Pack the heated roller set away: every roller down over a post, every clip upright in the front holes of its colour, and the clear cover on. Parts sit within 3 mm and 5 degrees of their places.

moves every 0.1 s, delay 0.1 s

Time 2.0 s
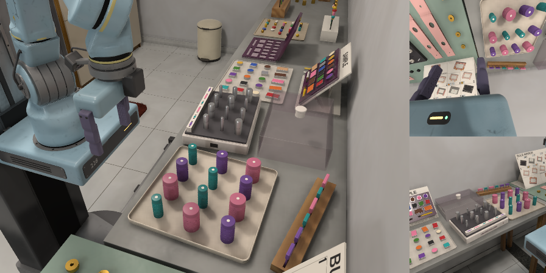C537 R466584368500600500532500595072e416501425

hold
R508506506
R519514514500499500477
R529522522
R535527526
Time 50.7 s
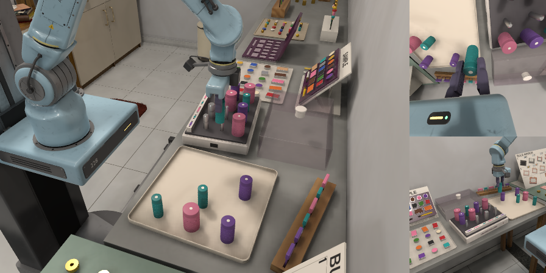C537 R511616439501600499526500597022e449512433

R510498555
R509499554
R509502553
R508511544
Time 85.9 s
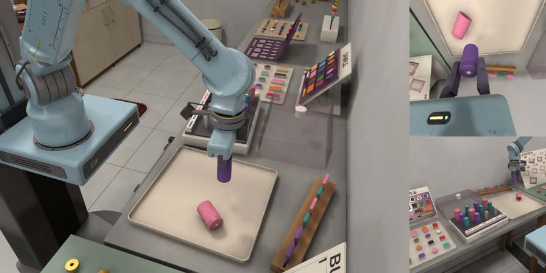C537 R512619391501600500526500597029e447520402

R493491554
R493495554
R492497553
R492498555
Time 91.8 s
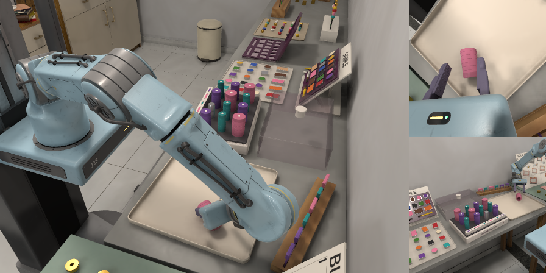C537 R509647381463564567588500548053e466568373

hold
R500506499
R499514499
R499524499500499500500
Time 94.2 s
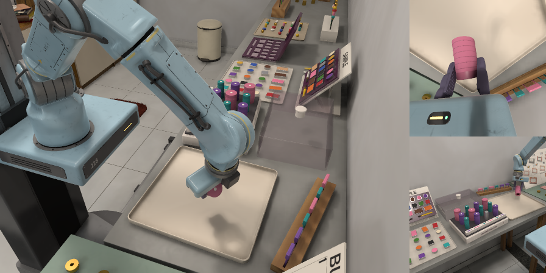C537 R508640388498595530577483561037e451535385

R499502509486496487500
R499503509486496487500
R500503508485496488500
R500502508485497488500
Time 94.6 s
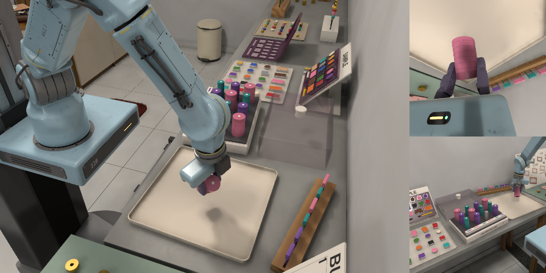C537 R507641392516598510570482569037e450526394

R500501508486497489500
R499501507488497490500
R500502507488497491500
R500501507487497491500e520499547
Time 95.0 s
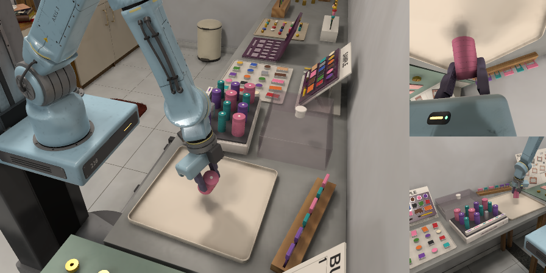C537 R507642396532594491563486576037e455521411

R500501508487497491500e519503543
R499502507486498490500e520508542
R499504508485497490500e521513542
R499507508486497491500e523517536
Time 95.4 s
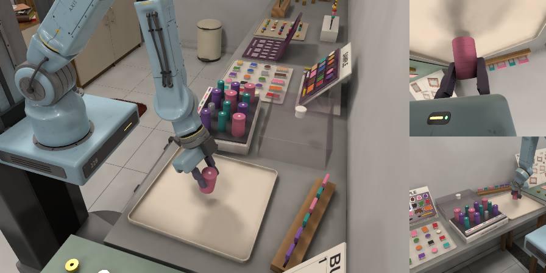C537 R507643399545586476558492581037e463522430

R500508506489498493500e521518526
R500505503493500496500e512511514
Re504504505
R499500500500500500500
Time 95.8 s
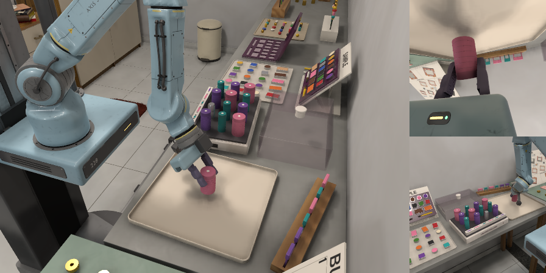C537 R506646402554576463556500583037e471528441

hold
R500503501
R501510501500500499500
R501516501
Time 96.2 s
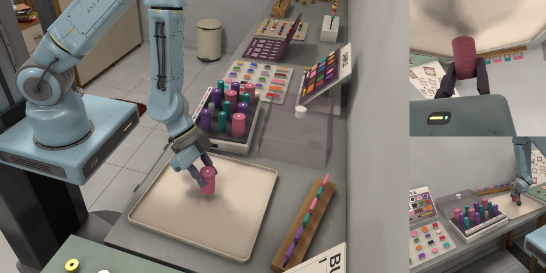C537 R506646402554575463556500583037e472529441

R500514501
R499507500
R499503500
hold
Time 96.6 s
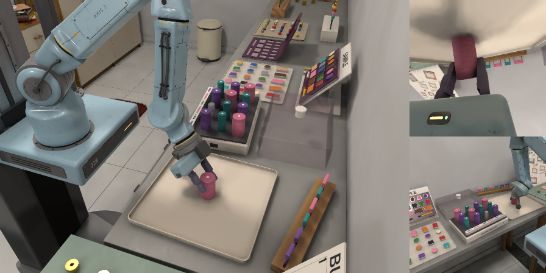C537 R506651402555575463556500583037e476534441

hold
R500500500499499500513
hold
R500500500500500500500
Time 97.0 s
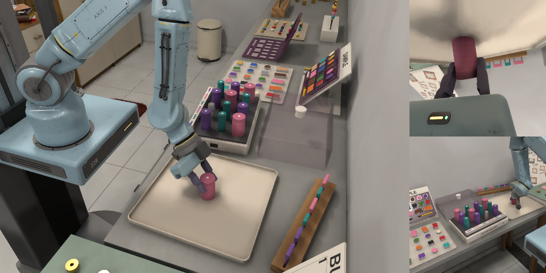C537 R506652402555575463555500583037e477534441

hold
hold
hold
R492487507
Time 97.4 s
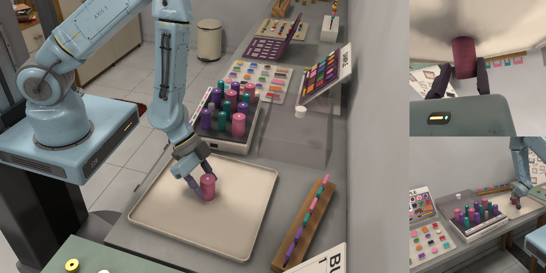C537 R506652402555575463555500583050e477534441

R485476513501500501500
R484476512502498506500
R489484508504496512500
R493489505505494515500
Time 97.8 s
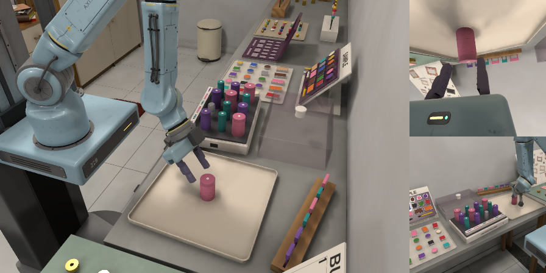C537 R501643407551579466554502584050e468525444

R495491504506493516500
R499493500507493517500
R502495498507493517500
R504497496507493516500
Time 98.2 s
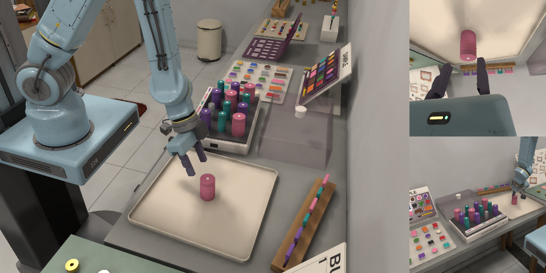C537 R500640408533592478544506590050e458517438

R506498495508493516500
R507500495509493516500
R506501496509492515500
R506505496508493513500
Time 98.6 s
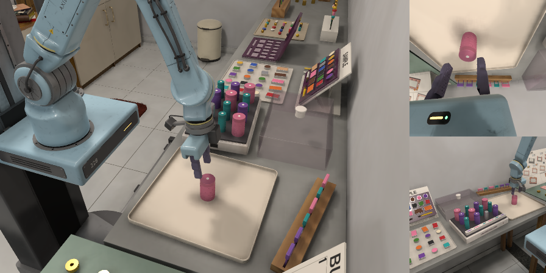C537 R502639406512599492532504595050e456518424

R505508496507495510500
R503507499504497505500
hold
hold
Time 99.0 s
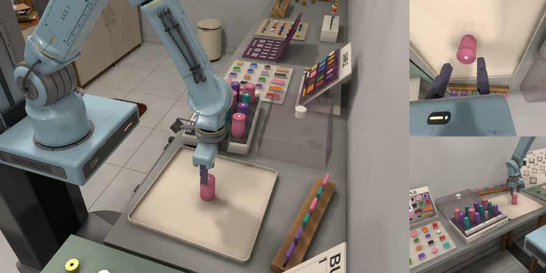C537 R504641404501600500525500597050e459522415

hold
R500507499
R499515499
R499521500
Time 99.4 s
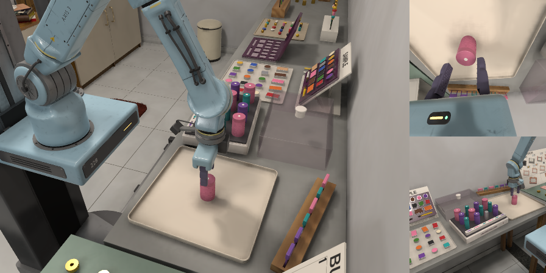C537 R504643404501600500525500597050e459523414

R499522500500501500460
R500515499500501500460
R500506499500500500460
R500501499500500500461
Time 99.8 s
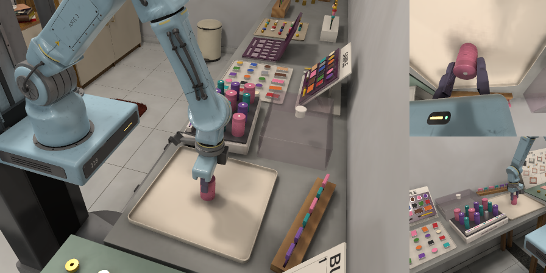C537 R504651404501600500526500597037e464528413

hold
hold
hold
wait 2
R500484501
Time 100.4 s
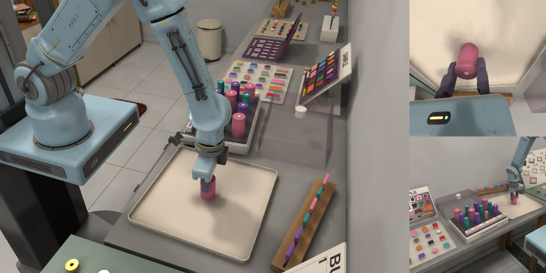C537 R504651404501600500526500597036e465528412

R500466502
R500453507
R501451514
R501453524
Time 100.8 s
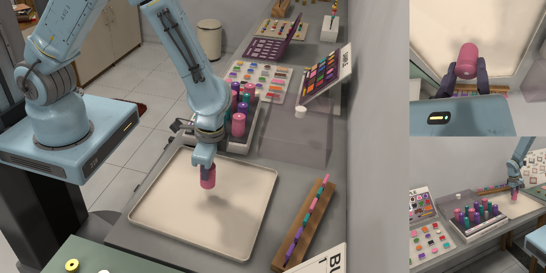C537 R504639405501600500526500596036e457521416

R501459533
R502469541
R502477547
R501485551
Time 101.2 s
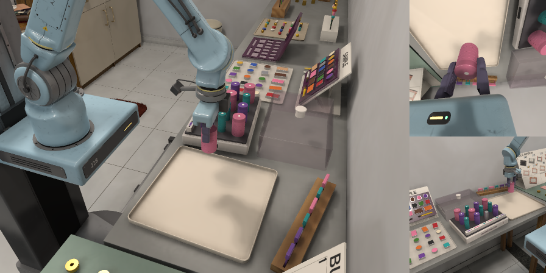C537 R504621419501600500526500597036e447511426

R502491552
R502495553
R502498553
R502498553
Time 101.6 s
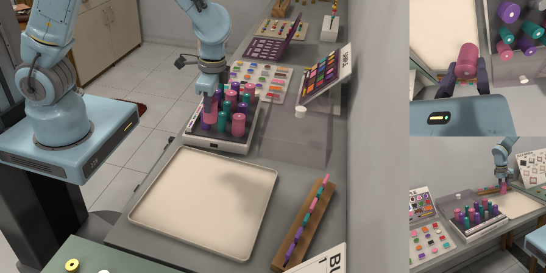C537 R505616442501600500526500597036e445509437

R502498554
R502500552
R502503552
R501511542
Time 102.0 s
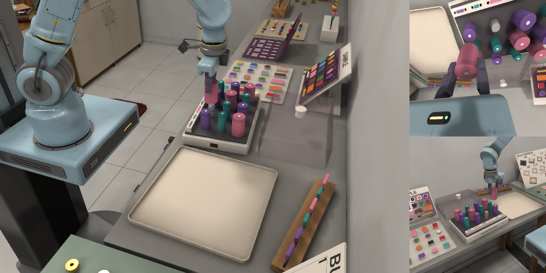C537 R506615465501600500526500597036e447510447

R501518531
R501513515500500500500
R500505504
hold
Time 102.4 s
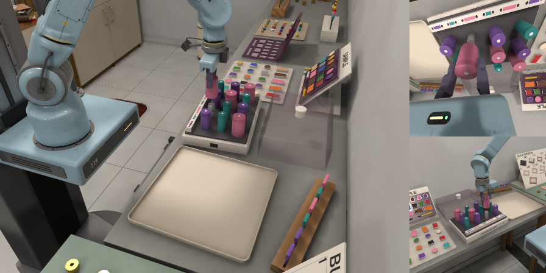C537 R506621479500600500526500597036e452514454

hold
R500510500
R499519500500500499500
R500523500
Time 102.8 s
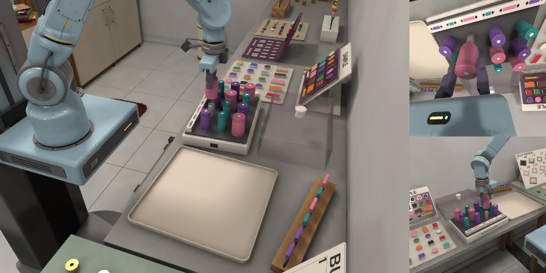C537 R506622479501600500526500597036e453514454

R500521499
R500524499
R500528499
R500524500499500500500
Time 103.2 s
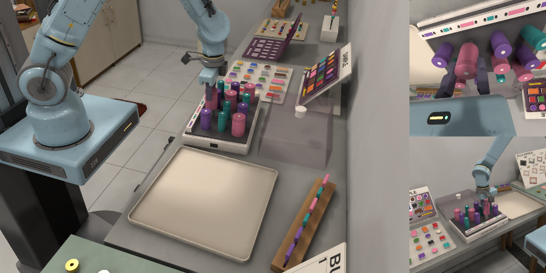C537 R506633479501600501526499597036e459518456

R500517500
R500508500
hold
hold
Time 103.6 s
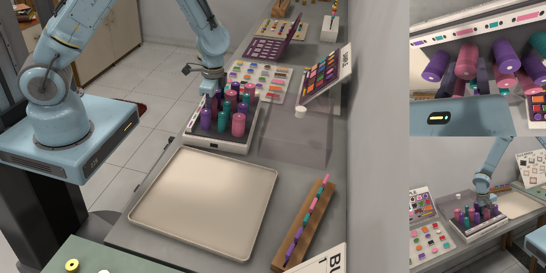C537 R506640479501600500526500597036e463522458

R500500500500500500510
hold
hold
hold
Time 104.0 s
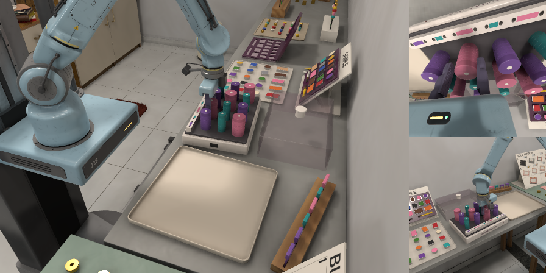C537 R506640479501600500526500597046e463522458

hold
hold
R500482500
R500464500
R503457492500505500500e476481485
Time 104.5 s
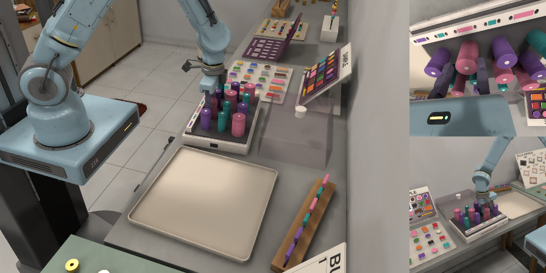C537 R506635479501600500526500597046e461521457

R507462482500511500472e480484483
R512474470500515500500
R514486463500518500500
R516497459501519501500
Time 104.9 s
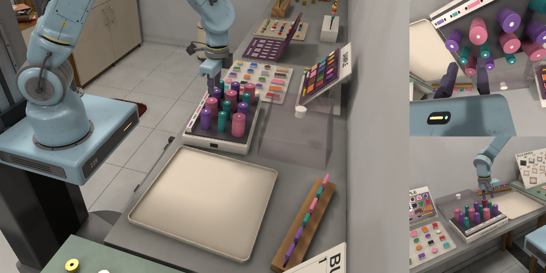C537 R510621470502600499543500590032e453514451

R517502457501519500500
R517505457500519500500
R517506458500519500500
R517506458500519500500
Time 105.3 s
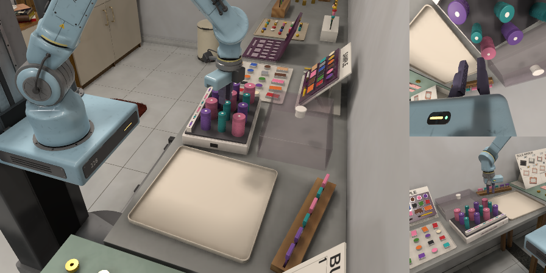C537 R517622451501600500567499574018e456515444

R516506457500519500500
R516506457500518500500
R516506457500519500500
R517506458500519500500
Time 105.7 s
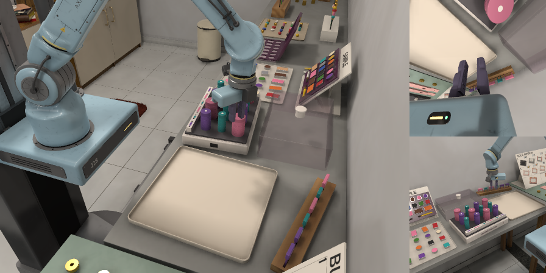C537 R524624432501600500585499552018e461519438

R517506458500519500500
R517506457500519500500
R516506457500519500500
R516506457499519499500
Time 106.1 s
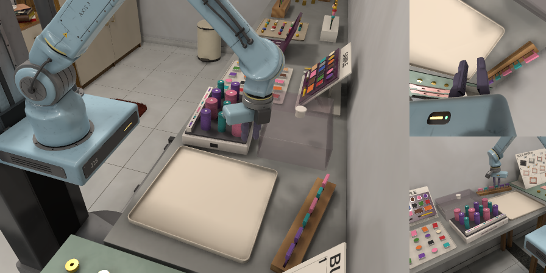C537 R531627413500600500597500525018e467526431

R516505459499518499500
R516505459500518500500
R517506458500519500500
R517506458500519500500
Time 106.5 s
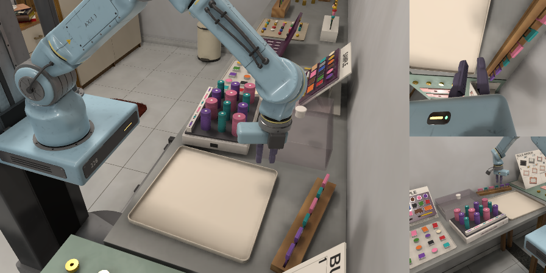C537 R539629394500600500600500496018e474534423

R516506459500518500500
R516507458500518499500
R516507458500519499500
R516510458500519500500
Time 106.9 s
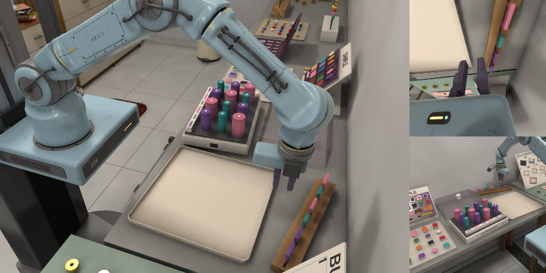C537 R546632376501600500595499468018e480546415

R516516462500518500500
R511525473500513500500
R506530484500507499500
R503520494499503499500
